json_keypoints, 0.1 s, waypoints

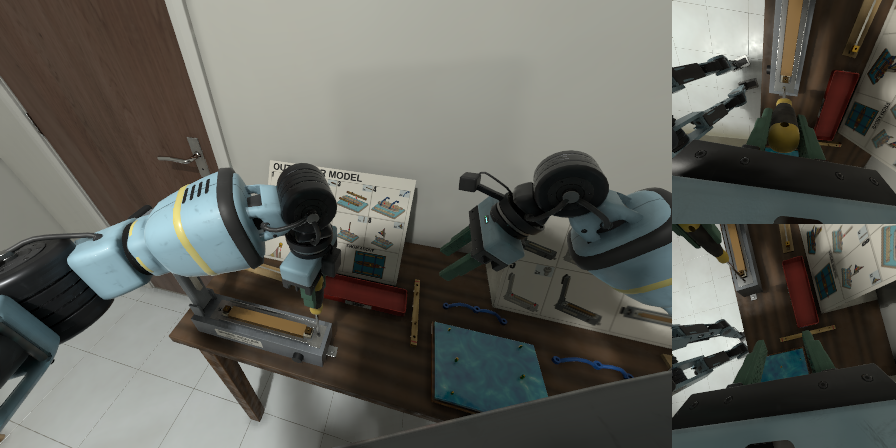R 390 -275 271, 22 41 -89, 89 -46 0, 50. L 398 -30 229, 0 -1 -100, 85 -52 0, 33. Base. Head -10 41. Camera 107 -15 642, 74 -14 -66, -18 -98 0
{"right": {"points": [363.9, -324.5, 376.8, 359.2, -258.9, 270.5, 421.6, -291.6, 270.8]}, "left": {"points": [398.5, -29.0, 349.0, 420.5, -43.6, 229.0, 375.5, -16.2, 229.0]}, "base": [0.0, 0.0, 0.000], "head": [-0.182, 0.715]}

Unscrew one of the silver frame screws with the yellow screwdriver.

{"right": {"points": [364.2, -325.3, 376.3, 359.4, -259.2, 270.3, 422.0, -291.5, 270.7]}, "left": {"points": [398.6, -29.1, 354.0, 406.1, -35.8, 234.0, 389.9, -24.1, 234.0]}, "base": [-0.1, 0.1, 0.000], "head": [-0.194, 0.701]}
